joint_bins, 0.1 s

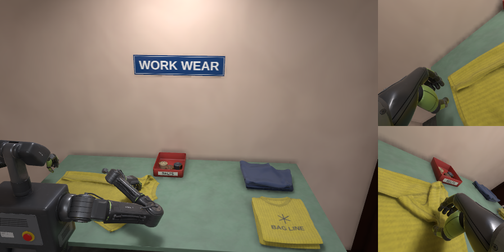R joints 43 52 -44 125 23 -100 81, 484 -276 50, 18 0 -98, 82 -54 15, 39, tips 15 20 124, 21 74 126, 4 74 125, -13 74 121, -27 76 109. L joints 93 55 -91 108 50 -63 63, 573 224 120, 21 -1 -98, -98 2 -21, 30, tips 15 -25 124, 21 -71 125, 4 -70 125, -13 -71 121, -27 -73 109. Torso joints 336. Base. Camera -820 -708 994, 92 7 -37, 8 -100 0

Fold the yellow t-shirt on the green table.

130 129 129 129 133 128 122 102 128 128 128 128 128 128 128 128 128 128 128 128 128 128 128 128 127 128 125 131 127 126 84 128 128 128 128 128 128 128 128 128 128 128 128 128 128 128 128 128 128 128
